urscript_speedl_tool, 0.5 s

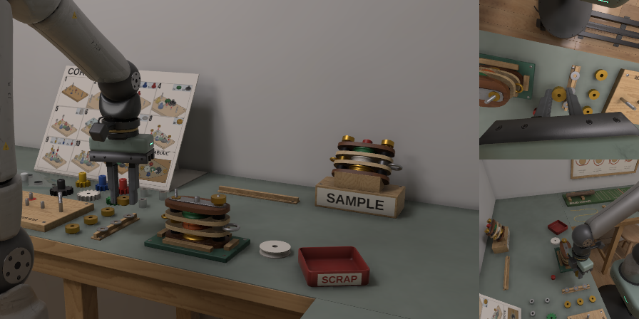R -217 359 1102, 0 100 0, -99 0 17, 26. Camera 435, 0 25 97, 100 -1 0

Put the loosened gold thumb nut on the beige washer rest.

speedl(in_tool([0.000, 0.001, 0.112, 0.00, 0.01, 1.31]), a=5)
rq_move(255)
